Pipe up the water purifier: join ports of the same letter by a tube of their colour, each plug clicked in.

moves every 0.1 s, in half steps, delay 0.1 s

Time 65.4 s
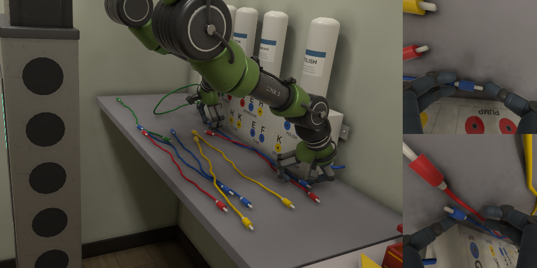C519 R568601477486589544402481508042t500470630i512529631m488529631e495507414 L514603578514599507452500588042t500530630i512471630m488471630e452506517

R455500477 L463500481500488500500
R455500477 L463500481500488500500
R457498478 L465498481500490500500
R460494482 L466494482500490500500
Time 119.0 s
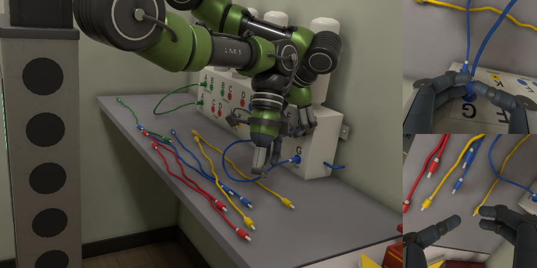C519 R541580443518596522537473589026t500478629i512521631m488521631e470503395 L565575492510599507443500582003t500512628i512494633m488489631e490492496

hold
L494500499t500489493i500512491m500510494
L496498500t500495497i500504494m500504496
Lt500505500i500492497m500495498
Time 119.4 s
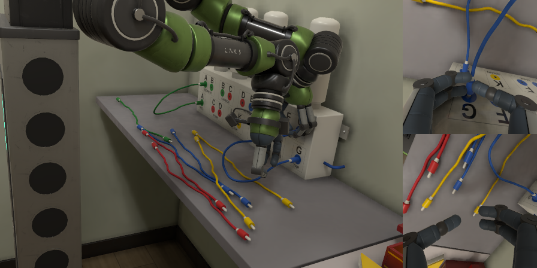C519 R541580443518596522537473589026t500478629i512521631m488521631e470503395 L565575492510599507443500582003t500511628i512494633m488489631e490492496

L497496501t500510502i500486498m500490499
Lt500512503i500485499m500489500
L499494502t500511502i500490500m500493501
L497490501t500504501
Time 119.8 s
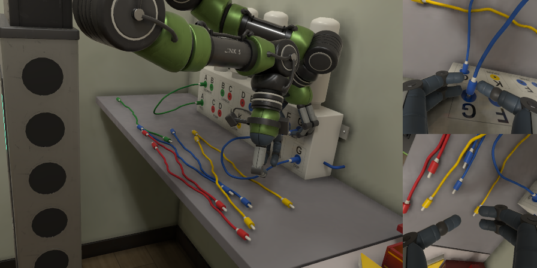C519 R541580443518596522537473589026t500478629i512521631m488521631e470503395 L565575492510599507443500582023t500521629i512481630m488480630e490492496

L496484500501500498500i500499500
R497500501500502500500 L487476499499500497500t500498500
R496500500 L478468499496498494500
R493502497498506499500 L464466506492492488500
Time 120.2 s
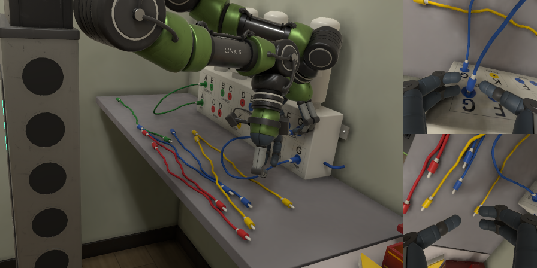C519 R541580443518596522537473589026t500478629i512521631m488521631e470503395 L564572491511599507443501582027t500523630i512479630m488479630e489493496

R492504494498510499500 L455468512491486482500
R491506491496518500500 L442476526486478478500
R488508488495522502500 L434486538484472477500
R487510485495528502500 L426502550485466480500
